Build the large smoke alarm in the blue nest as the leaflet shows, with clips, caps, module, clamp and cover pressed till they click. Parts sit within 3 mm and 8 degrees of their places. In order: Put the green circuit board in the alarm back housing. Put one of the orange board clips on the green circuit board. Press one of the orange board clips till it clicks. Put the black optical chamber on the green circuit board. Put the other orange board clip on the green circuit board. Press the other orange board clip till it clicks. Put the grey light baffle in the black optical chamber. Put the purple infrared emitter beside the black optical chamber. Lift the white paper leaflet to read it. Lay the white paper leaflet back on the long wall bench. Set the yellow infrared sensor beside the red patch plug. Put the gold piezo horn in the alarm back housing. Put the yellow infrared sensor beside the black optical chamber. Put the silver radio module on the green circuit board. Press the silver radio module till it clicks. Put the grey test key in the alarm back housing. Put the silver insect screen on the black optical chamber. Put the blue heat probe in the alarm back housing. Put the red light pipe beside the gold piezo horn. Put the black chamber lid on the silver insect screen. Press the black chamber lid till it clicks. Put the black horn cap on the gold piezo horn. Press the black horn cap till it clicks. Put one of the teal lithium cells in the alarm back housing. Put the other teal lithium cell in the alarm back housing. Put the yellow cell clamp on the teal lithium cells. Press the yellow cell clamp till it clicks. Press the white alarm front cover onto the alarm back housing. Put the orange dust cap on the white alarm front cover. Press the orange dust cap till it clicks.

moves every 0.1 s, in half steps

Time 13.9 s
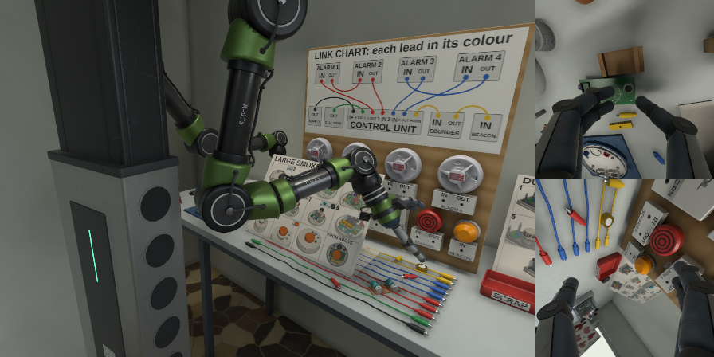C515 R596581419582554517522441578126t500425646i512574647m488574647e475552389 L509604547490597520536523409028t500523646i512478647m488478647e444538494

hold
hold
hold
L498508496499512503500t500497499i500502499m500502499
L497518495498524505500t500490497i500507498m500507498
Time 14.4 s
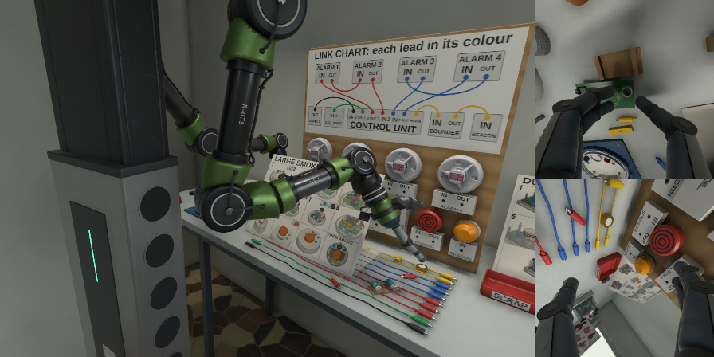C515 R596580419582554517522441578126t500425646i512574647m488574647e475552389 L509606547490597521531523408026t500522645i512479646m488479646e444537494

L497526495497528506500t500496499i500502500m500502500
L496528497498524505500t500491497i500507498m500507498
L496528500499514503500t500500501i500500501m500500501
L496524502t500503502i500499501m500499501
L496516500
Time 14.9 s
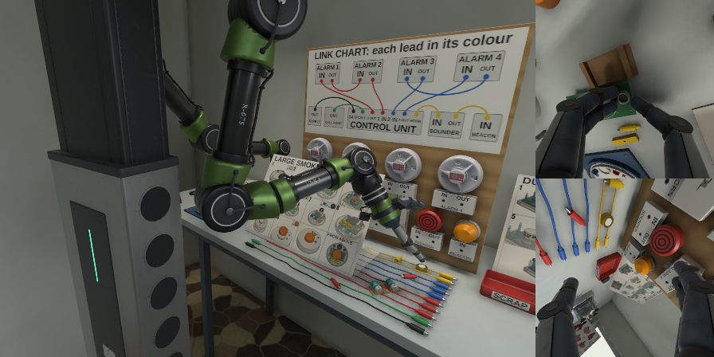C515 R596581419582554517522441578126t500425646i512574647m488574647e475552389 L509612547490597521518523404018t500517645i512482646m488483646e447535496

Lt500504501
L497500499500500500500
L497500499
hold
Lt500502500
L497502499
L498504501t500502501
L498504501
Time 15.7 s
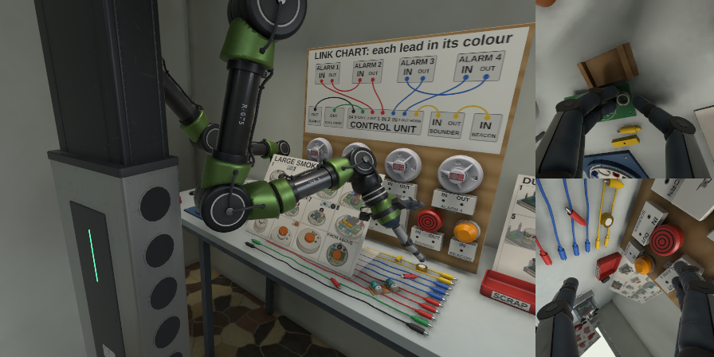C515 R596580419582554517522441578126t500425646i512574647m488574647e475552389 L508613547490597521518523404020t500519645i512482647m488482647e448534496

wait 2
Lt500503501
hold
Lt500498501i500504500m500504500
Lt500497501i500505500m500505500
Lt500496500
